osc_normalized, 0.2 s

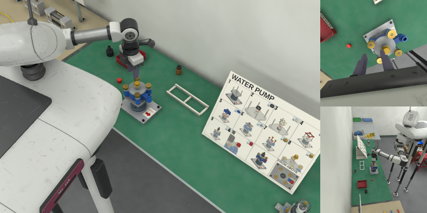R 645 49 186, -1 1 -100, -47 -88 0, 36. Base. Camera -206 -543 1250, 55 30 -78, 47 -88 -1

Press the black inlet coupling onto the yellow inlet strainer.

[0.179, 0.258, -0.031, -0.003, 0.000, 0.232, 0.34, 0.000, 0.000, 0.000]
